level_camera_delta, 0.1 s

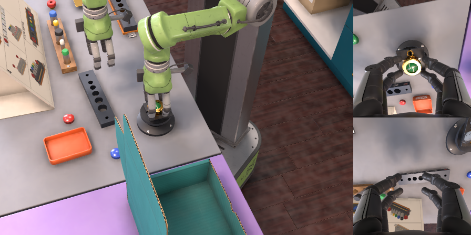R -171 937 975, 0 100 0, 33 0 -95, 42, tips 18 -29 147, 18 29 146, -18 29 146, -18 -29 146. L -18 988 851, -1 100 1, 18 1 -98, 40, tips 18 28 146, 18 -28 146, -18 -28 146, -18 28 146. Base. Camera 1056, 3 77 63, 100 -4 0

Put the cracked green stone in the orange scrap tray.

R500500500500500500499t500500500i500499500m500499500r500501500 L500500500499560500499t500500500i500499500m500500500r500500500 B500500500
